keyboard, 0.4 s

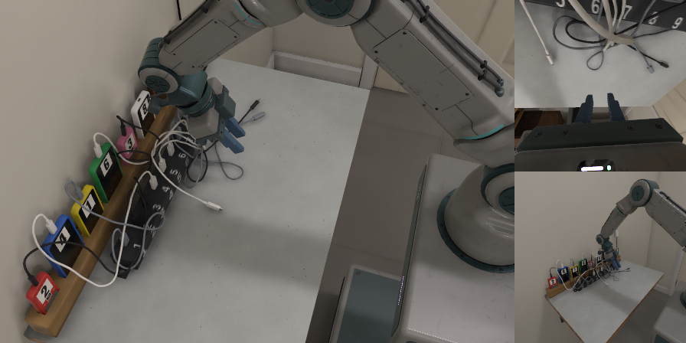R -42 788 640, 49 87 2, 6 -6 100, 26. Base. Camera 891, 0 81 58, 100 1 0

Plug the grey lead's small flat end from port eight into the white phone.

> d16 r3 w51 q12 l7
